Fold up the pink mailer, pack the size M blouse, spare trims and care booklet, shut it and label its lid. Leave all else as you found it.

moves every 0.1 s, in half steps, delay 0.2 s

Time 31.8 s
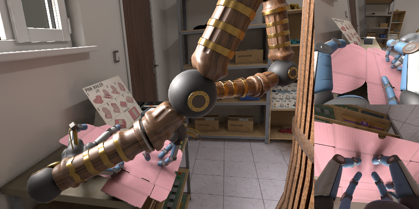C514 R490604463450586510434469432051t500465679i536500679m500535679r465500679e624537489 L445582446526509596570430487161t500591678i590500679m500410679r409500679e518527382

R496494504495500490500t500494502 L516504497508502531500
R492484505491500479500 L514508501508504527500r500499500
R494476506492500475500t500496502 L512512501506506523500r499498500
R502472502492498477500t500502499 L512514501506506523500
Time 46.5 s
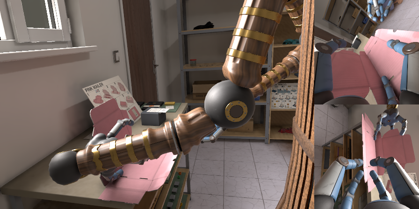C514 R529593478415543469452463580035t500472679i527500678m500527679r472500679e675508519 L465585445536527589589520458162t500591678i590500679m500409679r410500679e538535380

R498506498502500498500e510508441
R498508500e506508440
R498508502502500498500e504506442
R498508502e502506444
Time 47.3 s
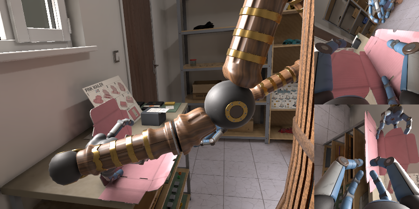C514 R529597479416546470451463579035t500472679i527500678m500527679r472500679e677512494 L465585445536526589589520458162t500591678i590500679m500409679r409500679e538535380

R498510504502500494500e493506457
R498510504e493506463 Lr458506484
R500510504502500496500e492504467
R502508504e494502469
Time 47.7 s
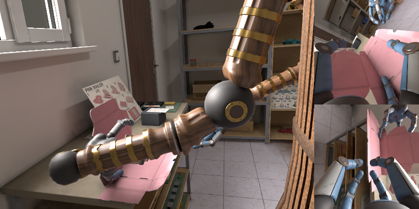C514 R529599480418549471450464579035t500472679i527500678m500527679r472500679e675513485 L465585445536526589589520458162t500591678i590500679m500409679r409500679e538535380

R502506504500502496500e494502473
R502506502e495502480
R500506502500500498500e495502484
R500504500500500498500e495502488
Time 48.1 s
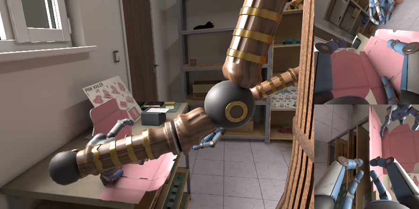C514 R529601481419551472450464579035t500472679i527500678m500527679r472500679e674513479 L465585445536526589589520458162t500591678i590500679m500409679r409500679e538535380

R500502500e497502492
hold
hold
R498500500
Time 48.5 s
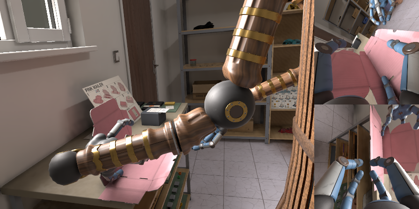C514 R529601481419552472450465579035t500472679i527500678m500527679r472500679e673514477 L465585445536526589589520458162t500591678i590500679m500409679r409500679e538535380

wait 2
R479508490t500498500i503500501m500503501r498500500
R457516485502500502500
R451516484502502504500i502500500m500502500 Lr458507484
R457514485t500504500i497500500m500496500r504500500
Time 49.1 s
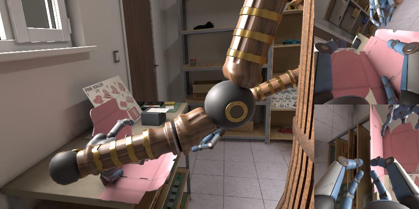C514 R525603479419551472450464579039t500471679i529500679m500529679r471500679e670517477 L465585445536526589589520458162t500591678i590500679m500409679r409500679e538535380

R463510487502500502500t500505500i494500500m500494500r506500500
R467508492t500506500i495500500
R473506492t500506500i494500500m500494500r506500500
R474506494t500504498i495500497m500494497r506500497
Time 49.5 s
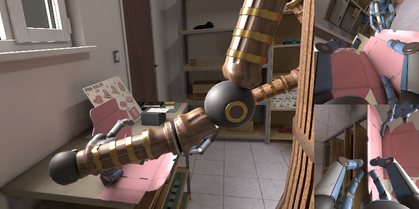C514 R516606477418550473451462579030t500475679i525500679m500525679r475500679e663521477 L465585445536526589589520458162t500591678i590500679m500409679r409500679e538535380

R486504495t500511494i483500491m500483491r517500491
R494500498t500501500i498500500m500499500r501500500
Ri502500503
Rt500501499i501500500m498498499r500499500
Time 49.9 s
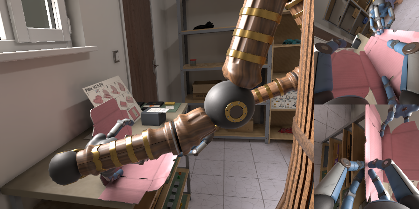C514 R512606476418550473451462579013t500483676i514500674m501516675r486500675e660523477 L465585445536526589589520458162t500591678i590500679m500409679r409500679e538535380

Rt500513493i483500490m499481489r519500489
Rt500522487i470500480m499469479r531500479
Rt500518489i476500484m499473482r524500484
Rt500517489i475499482m496473481r524501483
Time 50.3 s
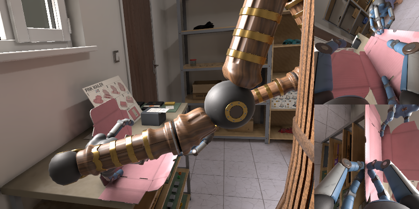C514 R512606476418550473451462579007t500486675i512500674m503513675r489499674e660523477 L465585445536526589589520458162t500591678i590500679m500409679r409500679e538535380

Rt500517488i473499480m496472480r525501482
hold
hold
Rm495473480
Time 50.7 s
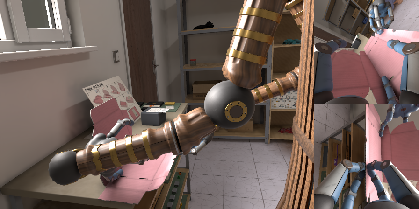C514 R512606476417549473452462579005t500487675i512500674m503512675r490499674e660523477 L465585445536526589589520458162t500591678i590500679m500409679r409500679e538535380

R500500500499498490500
R494494504494496477500
R490490505491496465500
R487488507491498461500
R487488507491498461500i472498480m494474481r525502482
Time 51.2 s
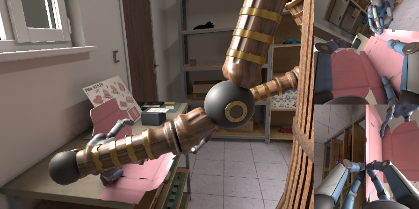C514 R511605477423556470447470579005t500487675i512500674m503512675r490499674e657524473 L465585445536527589589520458162t500591678i590500679m500409679r409500679e538535380

R487488507491498461500
R485488507491500461500
R485490507491500461500
R486490505491498461500 Lm499500500r458507484
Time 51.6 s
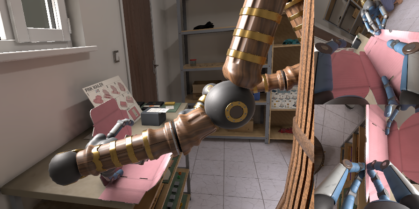C514 R509602477440572464441491580005t500487675i512500674m503512675r490499674e646529472 L465585445536526589589520458162t500591678i590500679m500409679r409500679e538535380

R484490505493498461500
R484490505493500461500
R481490507491500461500
R479490507491498461500 Lm501501500
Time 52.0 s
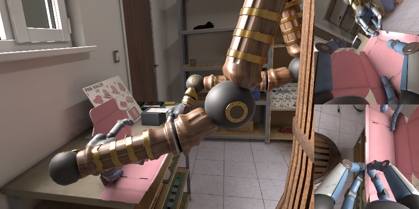C514 R507601478461582459442512580005t500487675i512500674m503511675r490499674e632535478 L465585445536526589589520458162t500591678i590500679m499409679r410500679e538535380

R479492507491498461500t501517488i472498478m493475481r525503481
R479492507491498461500t501517489m498473479
R479494507491498461500
R478496504491500461500
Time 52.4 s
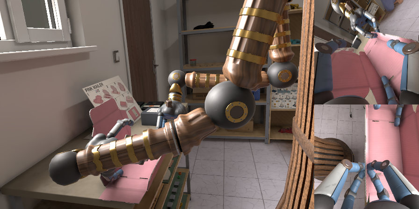C514 R504599479483587453448533579005t500487675i512500674m502511675r490499674e613539485 L465585445536526590589520458162t500591678i590500679m500409679r410500679e538535380

R478496504489500463500t501516489i472497478
R475498506489498463500t501516489 L512518497500502500500t500504500i504500500m501496500r454507482
R475500506491498463500t501516489i471497477r525503482 L518520495503504510500
R480498505492498471500t501516489 L522520496505506516500i504500500m501496500
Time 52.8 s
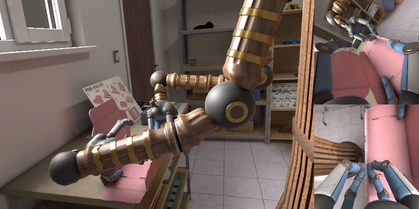C514 R500599481507584446460552575004t500487675i511500674m502511675r490499674e594539493 L465585445536526590589520459162t500591678i590500679m500409679r410500679e539535379

Rt501516489 L524520496505506516500m501498501
Rt501516489i472497478 L522520498503504512500r453506482
R498498496500500500500t501516489i472497477 Lr453506481
R498498496t501516489
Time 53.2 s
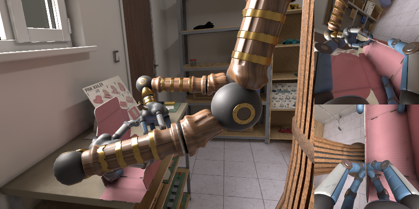C514 R498599482520579443468561573004t500487675i511500674m502511675r490500674e584537497 L468586444535528589583534457171t500594679i594500679m500403679r410500679e544536378

Rt502516489 Lm501502500r453506481
Rt502516489i471497477r524503482
Rt502516489 L510516501500502500500
Rt502516489r524504482 L518518499501504510500m501502500
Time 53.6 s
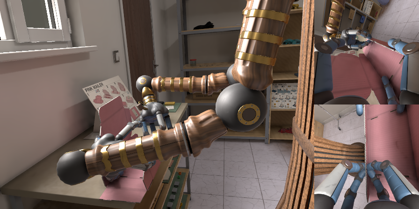C514 R498599482520580443469560573004t500487675i511500674m502511675r490500674e584537497 L469586444534529589582536457171t500594679i594500679m500404679r409500679e544536378

R502496494500498506500t501508495i485498490m499485491r513502492 L518518499503504512500
R507496492503498518500t500499500i499500500m500499500r501500500
R511496493506500527500i501500500m500501500r499500500 Lr453505480
R513496493508500531500t500498500i502500500m500501500r499500500
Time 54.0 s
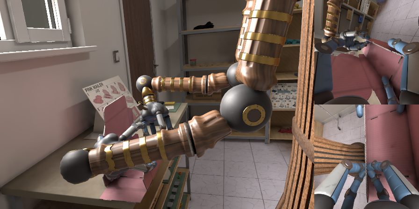C514 R498599482518581444466559574005t500487675i511501674m502512675r489500674e588538496 L471587443533530589578544456170t500594678i594500679m500405679r408501679e547537378

R511496493508500531500t500499499i502500499m500501499r499500499
R511496493506500531500t500498500i503500500m500502499r498500499 Lm501502500
R514488501506500529500t500491502i509499502m499509501r489500502 Lt500499501r455506481
R515470513508500529500t500490503i512499504m498513502r488500503 Lm501502499
